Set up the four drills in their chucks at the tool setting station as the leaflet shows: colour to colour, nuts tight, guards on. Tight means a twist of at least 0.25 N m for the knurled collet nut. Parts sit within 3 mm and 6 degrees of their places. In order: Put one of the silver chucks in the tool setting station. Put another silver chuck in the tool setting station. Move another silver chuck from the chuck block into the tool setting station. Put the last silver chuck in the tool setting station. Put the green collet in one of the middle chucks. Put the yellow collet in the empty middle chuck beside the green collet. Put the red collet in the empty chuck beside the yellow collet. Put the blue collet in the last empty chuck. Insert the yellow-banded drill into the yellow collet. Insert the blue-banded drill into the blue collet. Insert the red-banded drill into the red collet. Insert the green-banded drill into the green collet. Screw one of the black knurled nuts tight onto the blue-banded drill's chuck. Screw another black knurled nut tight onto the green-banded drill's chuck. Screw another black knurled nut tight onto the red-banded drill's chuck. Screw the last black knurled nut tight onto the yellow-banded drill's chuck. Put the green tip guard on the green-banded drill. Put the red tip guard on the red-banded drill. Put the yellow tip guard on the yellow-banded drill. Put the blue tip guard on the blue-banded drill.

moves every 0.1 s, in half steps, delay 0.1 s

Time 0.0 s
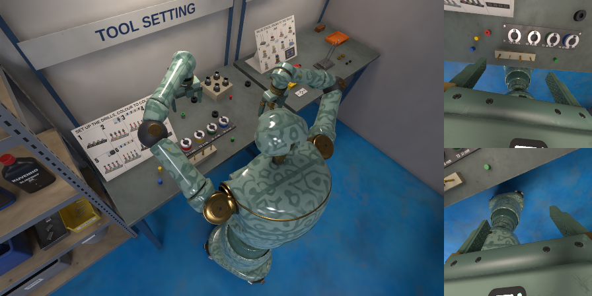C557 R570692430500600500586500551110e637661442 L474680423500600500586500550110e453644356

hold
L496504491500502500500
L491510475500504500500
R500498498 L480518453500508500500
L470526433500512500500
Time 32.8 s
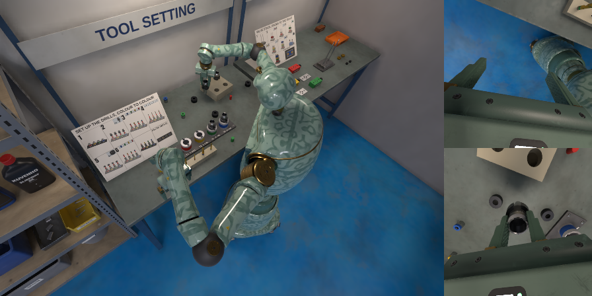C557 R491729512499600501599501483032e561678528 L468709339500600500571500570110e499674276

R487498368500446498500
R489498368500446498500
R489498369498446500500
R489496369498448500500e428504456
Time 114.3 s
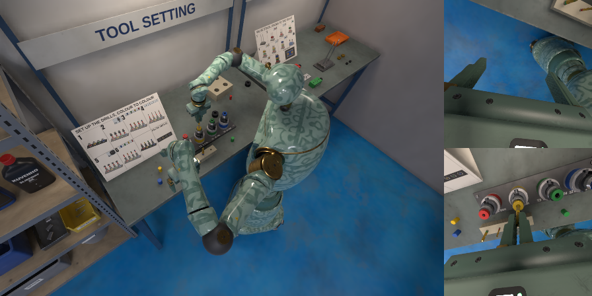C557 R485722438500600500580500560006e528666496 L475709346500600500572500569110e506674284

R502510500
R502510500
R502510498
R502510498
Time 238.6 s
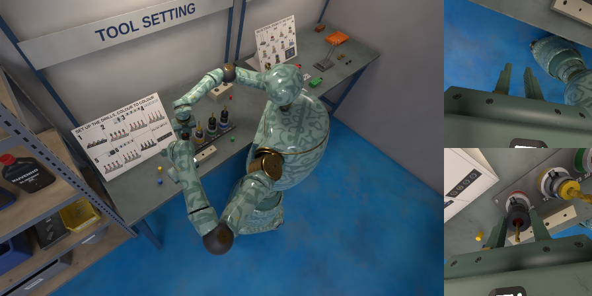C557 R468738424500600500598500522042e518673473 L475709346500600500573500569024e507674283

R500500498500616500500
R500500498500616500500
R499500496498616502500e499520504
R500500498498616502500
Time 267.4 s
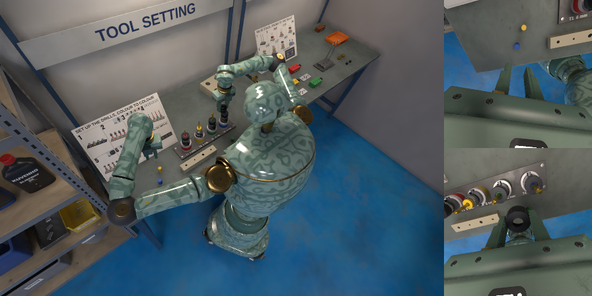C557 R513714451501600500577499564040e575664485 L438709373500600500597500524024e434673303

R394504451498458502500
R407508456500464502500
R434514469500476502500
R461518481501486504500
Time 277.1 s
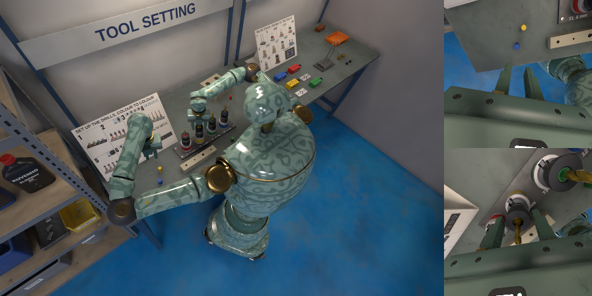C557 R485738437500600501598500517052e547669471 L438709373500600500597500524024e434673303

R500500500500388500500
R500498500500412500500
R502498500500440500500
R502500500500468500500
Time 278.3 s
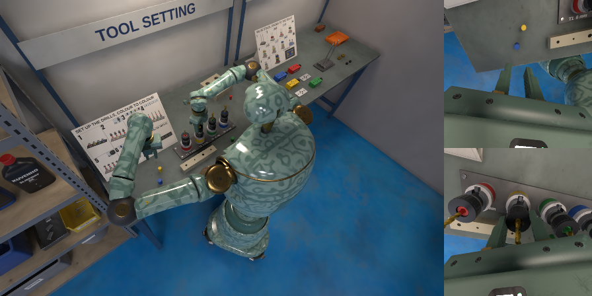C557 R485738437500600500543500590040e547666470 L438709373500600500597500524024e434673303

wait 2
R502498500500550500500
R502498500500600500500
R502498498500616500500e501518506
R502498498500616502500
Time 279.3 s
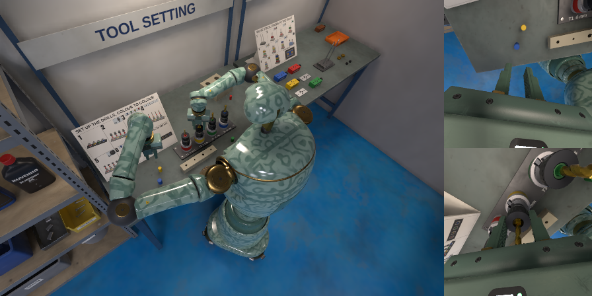C557 R485738438501600501599500486040e547670471 L438709373500600500597500524024e434674303

R500500498500616502500
R500500498500616502500
R498500498500616502500e503524505
R498500498500616502500
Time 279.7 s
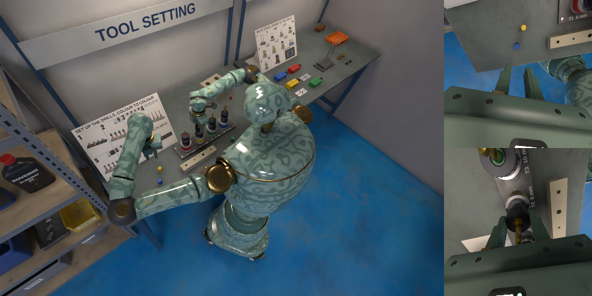C557 R486738437501600501552500414040e547673472 L438709373500600500597500524024e434674303

R498500498500616502500
R500500498501616504500
R500500498500616502500
R498500498500616502500e500532502
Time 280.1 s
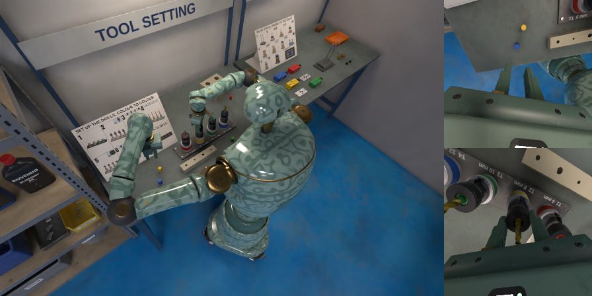C557 R485738437501600500466500406040e547678473 L438709373500600500597500524024e434673303

R498500498500618502500
R500500500500618502500
R500500500500616500500
R500500498500616500500
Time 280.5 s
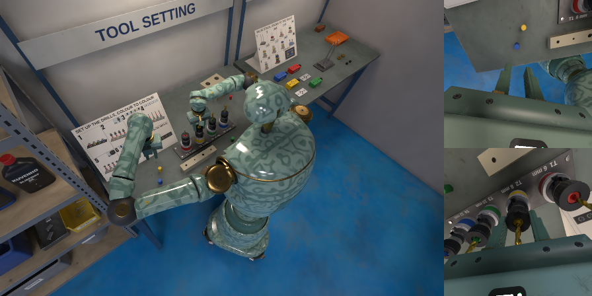C557 R485738437500600499405500468040e547684473 L438709373500600500597500524024e434673303

R502500498502616500500
R502500498500612500500
R502500498500590500500e499530496
R502500498500562500515
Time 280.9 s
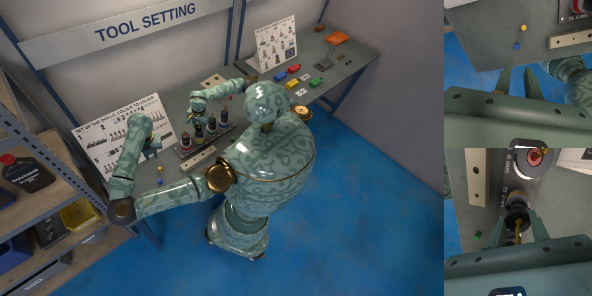C557 R485738437500600500415500552040e547690473 L438709373500600500597500524024e434673303

R502500498500532500512
hold
hold
hold
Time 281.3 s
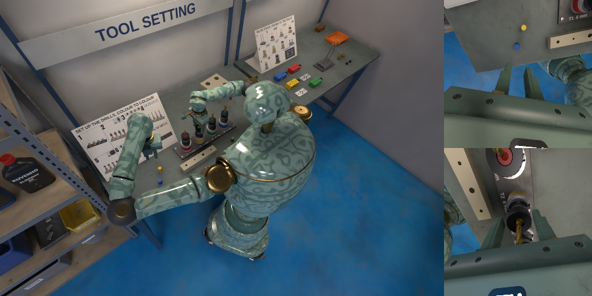C557 R485738437499600500434499575052e547693472 L438709373500600500597500524024e434673303

hold
R502498500500450498500
R502498500500400498500
R500498502498384500500
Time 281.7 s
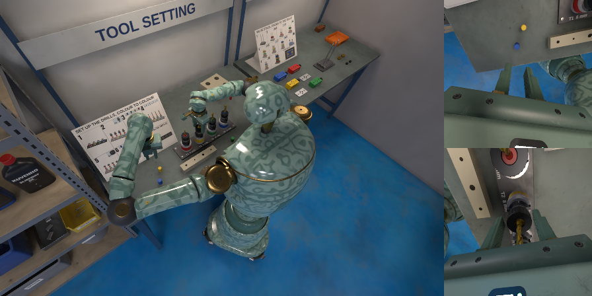C557 R485738437500600500423500563052e547692472 L438709373500600500597500524024e434673303

R500498502498384500500
R502500500500384500500
R502500500500384500500
R500498500500384500500
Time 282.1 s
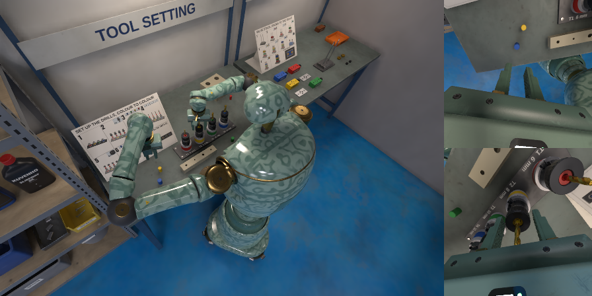C557 R485738437500600499402500480052e547685473 L438709373500600500597500524024e434673303

R500498500500384500500e498480498
R500498500500384500500
R500498500500384500500
R502498500500384498500
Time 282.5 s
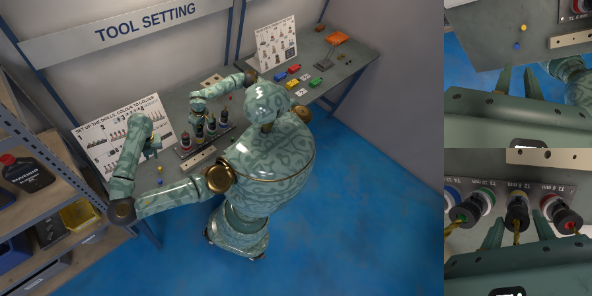C557 R485738437501600500454500411052e547679473 L438709373500600500597500524024e434674303

R502498500500384498500
R500498500500384500500
R500500500500384500500
R502498500500384500500
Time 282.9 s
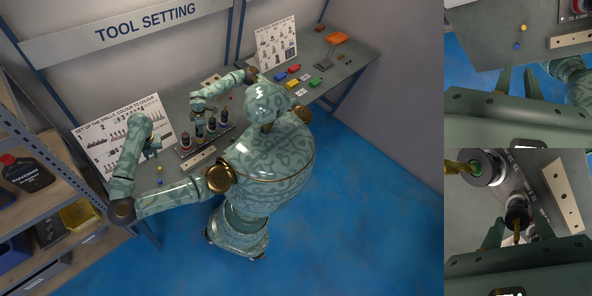C557 R485738437501600501540500408052e547674472 L438709373500600500597500524024e434674303

R502498500500384498500
R500498500500384498500e499488496
R500500500500384498500
R500500500500386498500
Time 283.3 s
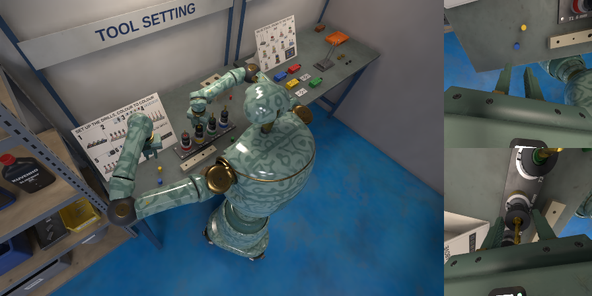C557 R485738437500600501596500474052e547670471 L438709373500600500597500524024e434673303

R500498500500384500500
R500498500498384500500
R502498500500388498500
R502500500500410498500
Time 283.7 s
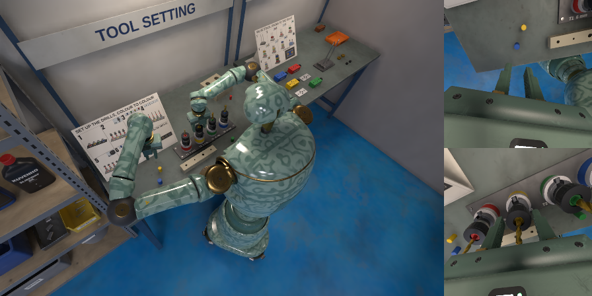C557 R485738437499600500582500558052e547667470 L438709373500600500597500524024e434673303

R500500500500440500500
R500498500500470500500
R502498500500490500460
R502500500500498500460
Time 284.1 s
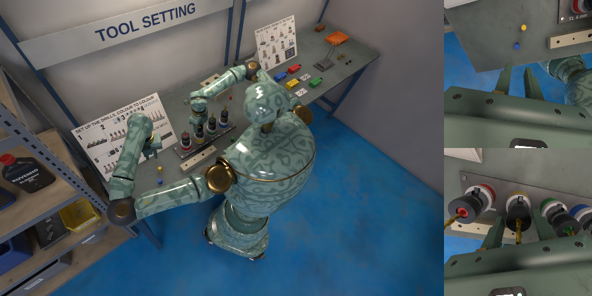C557 R485738437500600500544500590052e547665470 L438709373500600500597500524024e434673303

R500500500500500500460
R500500500500502500490
R500500498502502500490
R500500498502500500490
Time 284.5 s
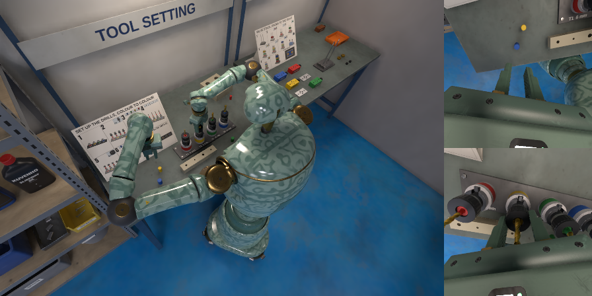C557 R485738437500600500544500590040e547665470 L438709373500600500597500524024e434673303

hold
R502500500
hold
hold
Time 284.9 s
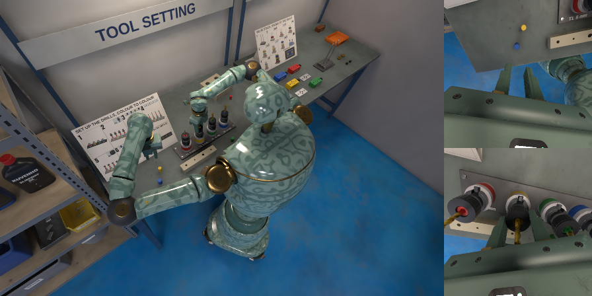C557 R485738437500600500544500590040e547665470 L438709373500600500597500524024e434673303

hold
R500500500500550500500
R500500500500598500500e499518504
R500500500500614500500
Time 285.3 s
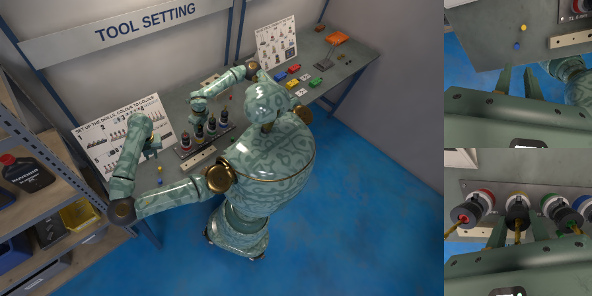C557 R485738437500600500565500576040e547666470 L438709373500600500597500524024e434673303

R500500498500616502500
R502500498500618502500
R500500498500616502500
R500500498500616500500
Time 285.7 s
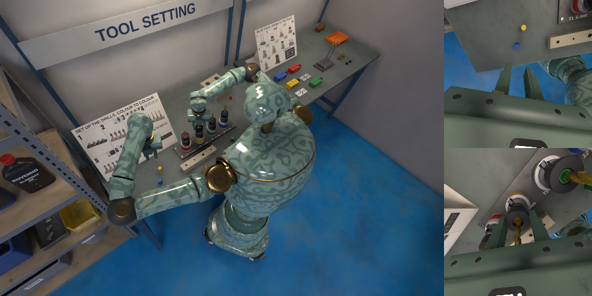C557 R485738437500600501600500497040e547669471 L438709373500600500597500524024e434673303

R500500498500616502500
R502500498500616502500
R500500498500616502500
R500500498500616502500e499528504
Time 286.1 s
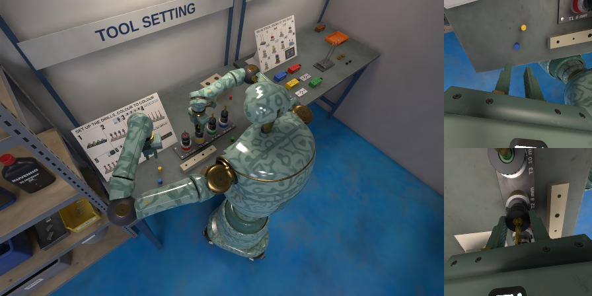C557 R485738437501600501561500421040e547672472 L438709373500600500597500524024e434673303

R500500498500616502500
R500500498498618502500
R500500498498616502500
R500500498500616502500
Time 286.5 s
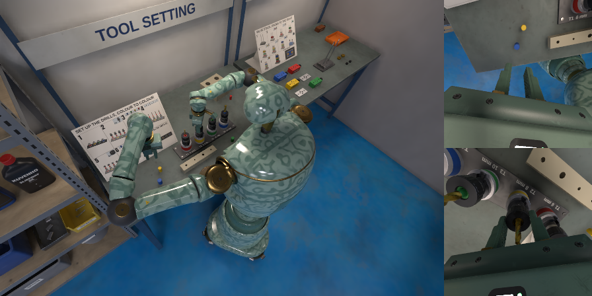C557 R485738438501600500476500403040e547677473 L438709373500600500597500524024e434674303

R500500498500616500500
R500500498500616502500
R502500498500616502500
R502500498500616502500
